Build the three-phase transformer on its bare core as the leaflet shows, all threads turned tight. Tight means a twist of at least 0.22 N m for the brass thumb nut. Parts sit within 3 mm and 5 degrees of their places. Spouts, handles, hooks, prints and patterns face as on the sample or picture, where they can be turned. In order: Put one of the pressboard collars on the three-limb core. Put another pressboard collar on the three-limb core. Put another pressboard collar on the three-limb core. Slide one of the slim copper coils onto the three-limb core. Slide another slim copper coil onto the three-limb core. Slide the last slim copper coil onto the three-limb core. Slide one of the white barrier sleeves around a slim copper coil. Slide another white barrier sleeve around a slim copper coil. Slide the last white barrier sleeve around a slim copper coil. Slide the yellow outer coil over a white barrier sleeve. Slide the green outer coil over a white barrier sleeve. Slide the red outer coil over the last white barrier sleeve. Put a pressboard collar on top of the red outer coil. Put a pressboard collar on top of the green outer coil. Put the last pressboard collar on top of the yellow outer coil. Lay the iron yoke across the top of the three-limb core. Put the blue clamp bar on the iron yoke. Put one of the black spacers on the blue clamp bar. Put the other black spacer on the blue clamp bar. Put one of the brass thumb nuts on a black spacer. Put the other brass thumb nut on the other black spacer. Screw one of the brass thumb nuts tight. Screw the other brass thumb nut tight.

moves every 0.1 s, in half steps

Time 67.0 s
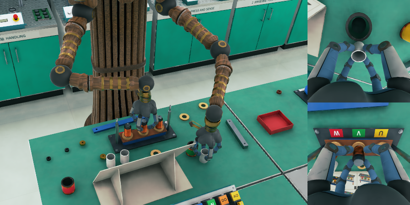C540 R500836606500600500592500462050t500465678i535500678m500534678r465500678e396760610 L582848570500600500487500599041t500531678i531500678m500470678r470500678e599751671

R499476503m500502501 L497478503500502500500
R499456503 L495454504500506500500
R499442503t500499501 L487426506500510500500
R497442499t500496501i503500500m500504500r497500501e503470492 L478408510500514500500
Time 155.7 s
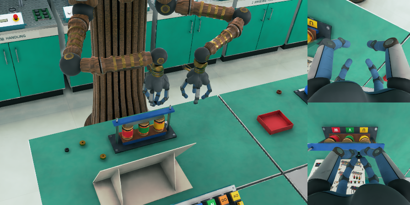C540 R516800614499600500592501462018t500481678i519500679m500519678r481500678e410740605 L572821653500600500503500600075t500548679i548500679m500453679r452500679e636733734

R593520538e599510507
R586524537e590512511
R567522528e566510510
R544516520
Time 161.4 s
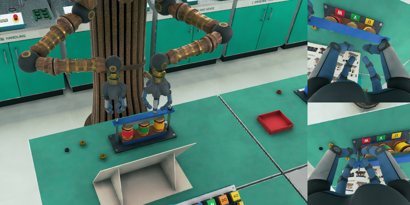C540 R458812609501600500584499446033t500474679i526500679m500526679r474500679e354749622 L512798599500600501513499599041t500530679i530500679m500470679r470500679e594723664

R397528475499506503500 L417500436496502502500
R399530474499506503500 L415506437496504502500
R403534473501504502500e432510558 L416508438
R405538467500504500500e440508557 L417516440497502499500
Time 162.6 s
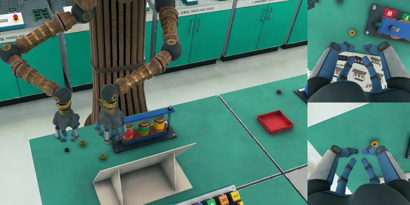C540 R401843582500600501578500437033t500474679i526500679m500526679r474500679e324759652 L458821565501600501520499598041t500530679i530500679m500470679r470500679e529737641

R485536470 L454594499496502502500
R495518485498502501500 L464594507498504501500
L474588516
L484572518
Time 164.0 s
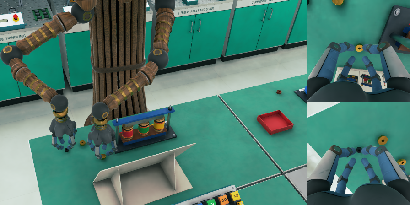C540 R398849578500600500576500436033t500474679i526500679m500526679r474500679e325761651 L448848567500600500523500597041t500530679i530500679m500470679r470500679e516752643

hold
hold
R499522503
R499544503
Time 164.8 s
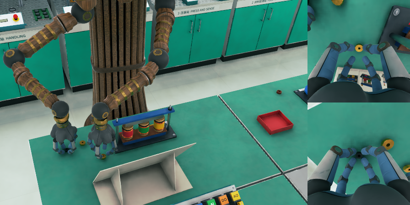C540 R399858578500600500576500436027t500477679i524500679m500524679r476500679e327767651 L448848567500600500523500597041t500530679i530500679m500470679r470500679e516752643

Rt500505500i495500500m500495500r505500500
Ri495500500m500495500r505500500
R501506502t500502499i496500498m500496498r504500498
Rt500502498
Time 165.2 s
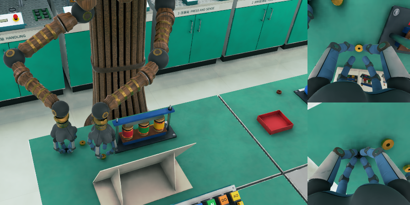C540 R399858578500600500576500436019t500481679i519500679m500520679r481500679e327767651 L448848567500600500523500597041t500530679i530500679m500470679r470500679e515752643

L502502504
L502522504
L502542505
L502546505
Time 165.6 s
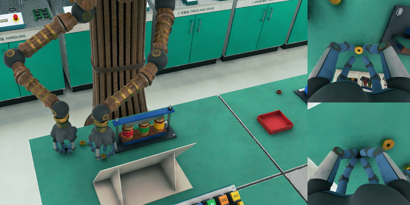C540 R399858578500600500576500436019t500481678i519500678m500520678r481500678e327767651 L448853567500600500523500597041t500530679i530500679m500469679r470500679e514755644

L502536504t500497500i497500500m500503500r503500500
L502520504t500495500i495500500m500506500r505500500
L502506504t500495500i495500500r505500500
Lt500495500i495500500m500505500r505500500
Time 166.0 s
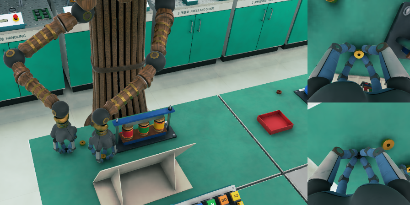C540 R399858578500600500576500436019t500481678i519500678m500520678r481500678e327767651 L448858567500600500523500597034t500527679i527500679m500473679r473500679e512757645

Lt500498500i498500500m500502500r502500500
Lt500496498i493500497m500507497r507500497
Lt500492495i487500493m500514493r513500493
L502500504500498500500t500489494i483500491m500518491r517500491
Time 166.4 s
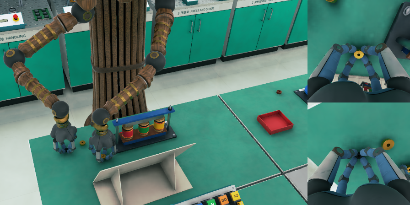C540 R399858578500600500576500436019t500481678i519500678m500520678r481500678e327767651 L448858567500600500523500597026t500523678i523500678m500477678r477500678e512757645

L502480504500496500500
L503454503500492500500i485500492m500515492
L506422504500486500500r515500492
L508402508500478500500
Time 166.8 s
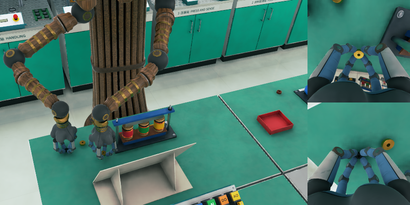C540 R399858578500600500576500436019t500481678i519500678m500520678r481500678e327767651 L448850568500600500517500599025t500523678i523500678m500478678r478500678e516752643

L514392511500474500500
R502500504 L519388513501470502500
R503482503500498500500e499488494 L528390518501468502500e552452495
R509458505500496500500e498476490 L537394525503466501500
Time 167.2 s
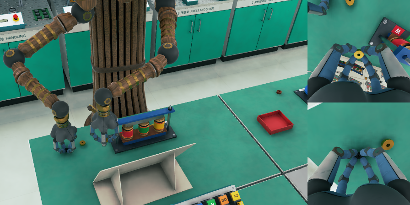C540 R399857578500600500577500436019t500481678i519500678m500520678r481500678e327766651 L452826570500600499495501600025t500523678i523500678m500478678r478500678e529740641

R527430508500492500500m501497498r502501499e499466483 L550402535502464499500
R545414513500490500500i497499498e508464473 L562410541502464499500
R560412517500490500500i497499499m501497499e515462465 L573424547503464501500
R569414518500490500500 L582436552503464501500
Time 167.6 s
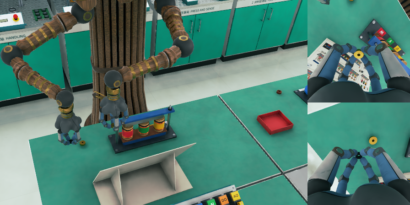C540 R405843579500600500580500440019t500481678i519500678m500520678r481500678e327758647 L462809577500600499472501596025t500523678i523500678m500478678r478500678e548730643

R577420516500490500500 L588452555503464501500
R580424517500492500500 L591464558503466501500i485499492m498515492r515501492
R583428520500492500500e543470448 L594476559502468499500
R584430522502492499500e548466446 L595486561502470499500
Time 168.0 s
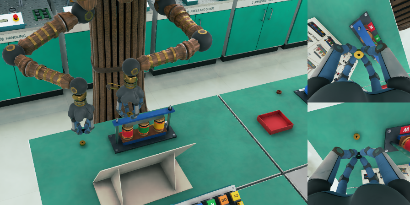C540 R422826583500600499584499446019t500481678i519499678m500520678r481500678e334751637 L481800588500600499448501585025t500523678i523500678m500478678r478500678e571725650

R587434523502492499500 L597494562503472501500
R590438522500490500500 L597498562503474501500
R595442522500490500500 L597506562502476499500
R595448522500490500500e571472447 L596510560502476499500
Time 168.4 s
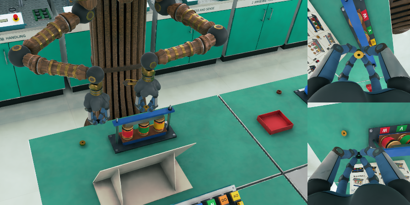C540 R441812587500600499588500452019t500481678i519499678m500520678r481500678e347745626 L502799601500600499432501573025t500523678i522500678m500478678r478501678e591723662

R593460523500490500500e572474451 L596514560502478499500
R588474522502490499500 L594516559502480499500
R569492518502490499500i497500498r501499499 L588518557503482501500
R544504511500492500500 L582518552503482501500e559518566
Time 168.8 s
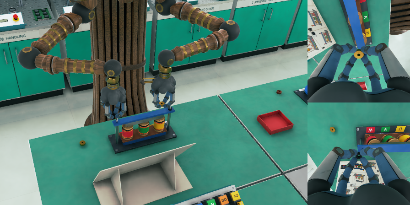C540 R462805592500600500591500460019t500481678i519500678m500520678r480500678e361741617 L525803615500600499420500560025t500523678i522500678m500478678r478501678e609725678

R520506506 L562516541502486499500
R503502503499498498500 L539510529502492499500
L518504516
hold
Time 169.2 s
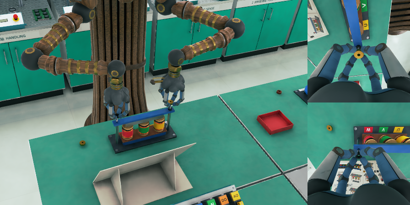C540 R465806592500600500592500461019t500481678i519500678m500520678r480499678e363742616 L535806622499600500416500554025t500523678i522500678m500478678r478501678e616726687

hold
hold
hold
hold
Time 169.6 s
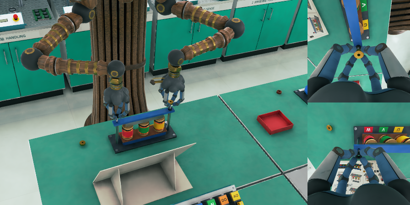C540 R465806592500600500592500462019t500481678i519500678m500520678r480499678e363742616 L535806621500600500416500554025t500523678i522500678m500478678r478501678e616726687

R500498504 L498498501
L498500501
hold
hold
hold
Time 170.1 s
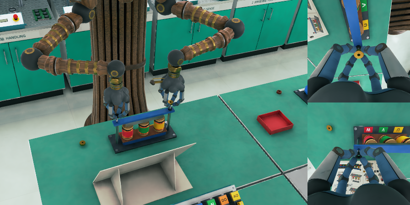C540 R465806592500600500592500461019t500481678i519500678m500520678r480499678e363742616 L535806621500600500416500554025t500523678i522500678m500478678r478501678e616726687

R499506503
R501512502
R501514502i497499499m501497498r502501500
R501514502
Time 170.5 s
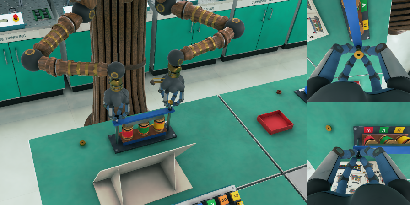C540 R465808592500600500592500462019t500481678i519500678m500519678r480499678e363743616 L535806621500600500416500554025t500523678i522500678m500478678r478501678e616726687

hold
hold
R500498504
hold
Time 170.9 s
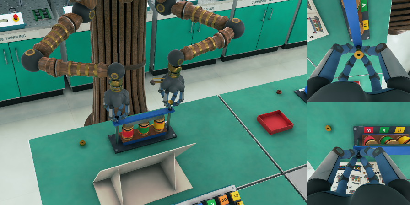C540 R465809592500600500592500461019t500481678i519499678m500519678r480500679e363744616 L535806621500600500416500554025t500523678i522500678m500478678r478501678e616726687

R499500503
R499510503
R499522503
R501524502
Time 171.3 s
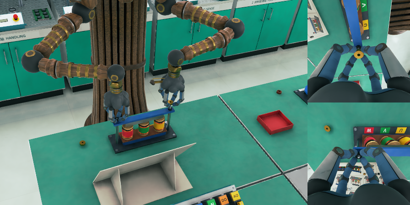C540 R465812592500600500592500462019t500481678i519499678m500519678r480500679e363745616 L535806621500600500416500554025t500523678i522500678m500478678r478501678e616726687

R501520502i498500499m501498499r502500499
R500512504t500501500i499500500m500499500r501500500
R500504504t500499500i501500500m500501500r499500500
Rt500498500m500501500r498500500
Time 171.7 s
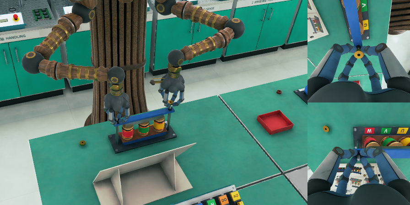C540 R465815592500600500592500461021t500480678i520500678m499520678r479500679e363747617 L535806621500600500416500554025t500523678i522500678m500478678r478501678e616726687

Rt500498500i502500500m500502500r498500500
Rt500497500i503500500m500503500r497500500
Rt500494500i507500500m500506500r494500500
Rt500494500i507500500m500506500r494500500
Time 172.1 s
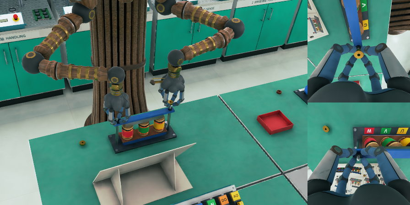C540 R465815593500600500592500462030t500475678i524500678m499524678r475500679e363747617 L535806621500600500416500554025t500523678i522500678m500478678r478501678e616726687

Rt500495500
Ri503500501m501503501 Li486500493m500515492r515501492
R499484503e505488496
R499462503e504476494
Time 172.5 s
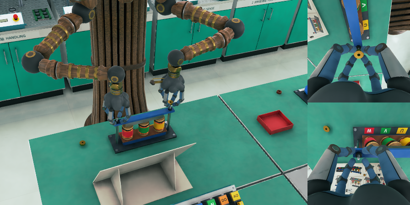C540 R465813593500600500592500461037t500471678i528500679m500528679r472500679e363746617 L535806621500600500416500554025t500523678i523500678m500478678r478501678e616727687

R496450502500496500500m500501500e502472495
R492452501500488500500t500499500i502500500m500502500r498500500
R476464500500482500500t500498501
R456480500500476500500
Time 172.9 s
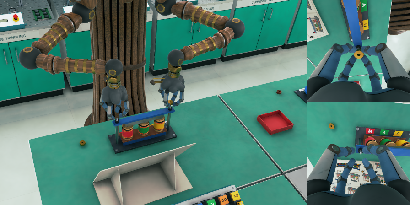C540 R461804592500600499596500471040t500470679i530500679m500530679r470500679e361741617 L535806621500600500416500554025t500523678i523500678m500478678r478501678e616727687

R431500497500472500500t500499500
R410520498500470500500e429506542
R403540497500472500500e428518549
R407556497501474502500e431528552
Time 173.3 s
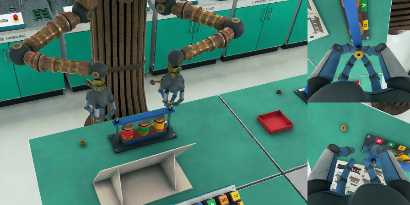C540 R442810591501600500600499493041t500470679i530500679m500530679r470500679e346742626 L534806621500600500416500554025t500523678i523500678m500478678r478501678e616727687

R414568498501478502500e443530549
R422576497500480500500e451534548
R433584497500480500500e460538544
R441590500498480501500e472536536
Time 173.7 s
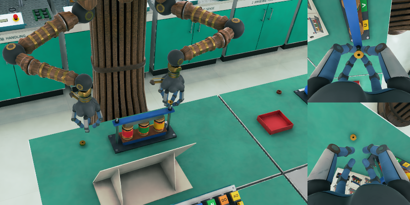C540 R426828590501600500600499509041t500470679i530500679m500530679r470500679e334750637 L535806621500600500416500554025t500523678i523500678m500478678r478501678e616727687

R452590501499482503500 L501498502
R463590501498486501500
R476574500498488501500
R486552502498492501500
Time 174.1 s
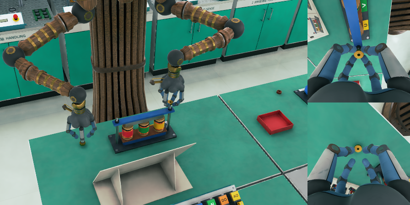C540 R419845590500600500598500519041t500470679i530500679m500530679r470500679e330758644 L534806621500600500416500554025t500523678i523500678m500478678r478501678e616727687

R494526501498496501500
R499508503
hold
hold
Lm498515492
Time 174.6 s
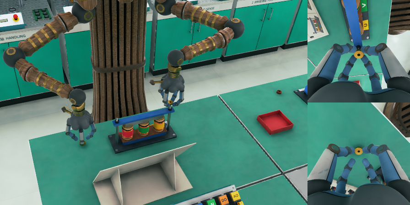C540 R418848590500600500598500521041t500470679i530500679m500530679r470500679e330760644 L535806621500600500416500554025t500523678i523500678m500478678r478501678e616727687

hold
hold
hold
R503498501
hold
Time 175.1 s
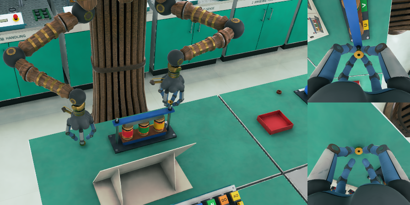C540 R418848590500600500598500521041t500470679i530500679m500530679r470500679e330760644 L534806621500600500416500554025t500523678i522500678m499478678r478501678e616727687

hold
R500522504
R500544504
R501546502e512520497
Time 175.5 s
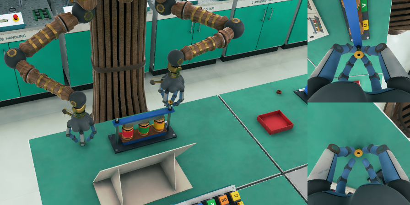C540 R418853590500600500598500521041t500470679i530500679m500530679r470500679e331763645 L535806621500600500416500554025t500523678i522500678m499478678r478501678e616727687

R501536502t500502500i497500500m500497500r503500500
R501520502500500500500t500504500i495500500m500495500r505500500
R501508502t500504500i495500500
Rt500504500i495501500m500495500r505500500
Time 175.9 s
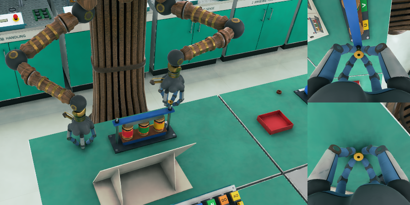C540 R418858590500600500598500521033t500473679i526499679m500526679r474500679e332764645 L535806621500600500416500554025t500523678i522500678m499478678r478501678e616727687

Rt500504500i495501500m500495500r505500500
Rt500504500
Rt500502499i496500498m500497498r504500498
Rt500506496i490500494m500490494r510500494
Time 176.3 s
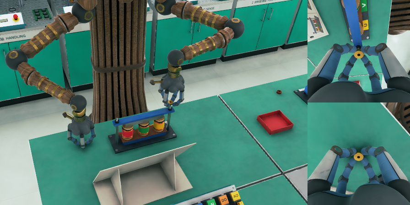C540 R418858590500600500598500521028t500476679i524500679m500523679r476500679e332764644 L535806621500600500416500554025t500523678i522500678m499478678r478501678e616727687

R499504503t500510494i483500491m500484491r516500491
R499498503i484500491r516500491
R502480504500496500500
R505456502500490500500
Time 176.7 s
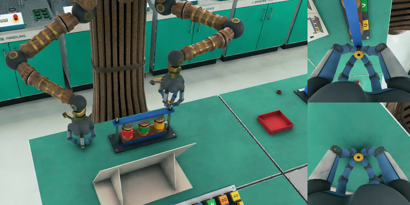C540 R418857590500600500598500522025t500477678i522500678m500522678r477499678e332764644 L534806621500600500416500554025t500523678i522500678m499478678r478501678e616727687

R514428503500484500500i485499492
R528408505500478500500 Lm500515491r515501492
R539400505500476500500e516442462
R548400505500478500500e526440456
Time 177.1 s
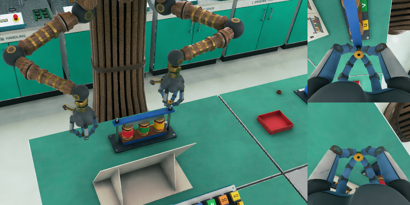C540 R423839590500600500593500536025t500477678i522500678m500522678r477499678e332753640 L534806621500600500416500554025t500523678i523500678m500478677r478501678e616727687

R556402504500480500500
R561406504500480500500
R568412505502478499500
R573418507502478499500
